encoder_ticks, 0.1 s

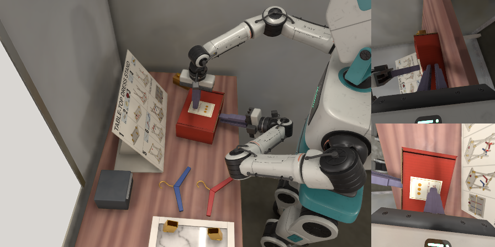R joints 94 11 -108 64 -79 76 -47, 560 -64 95, 2 0 -100, 99 15 2, 0. L joints 53 -3 -114 97 -18 -104 19, 440 -80 50, 95 -6 -31, -30 2 -95, 12. Torso joints 397. Base. Camera 238 754 1066, 26 -57 -78, -91 -41 0
3121,2171,821,2777,1147,2913,1511,0,2655,2015,746,3150,1844,870,2265,12,397,0,0,2048

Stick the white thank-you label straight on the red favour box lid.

3126,2199,815,2847,1143,2907,1550,1,2656,2015,748,3148,1846,873,2264,12,397,0,0,2048
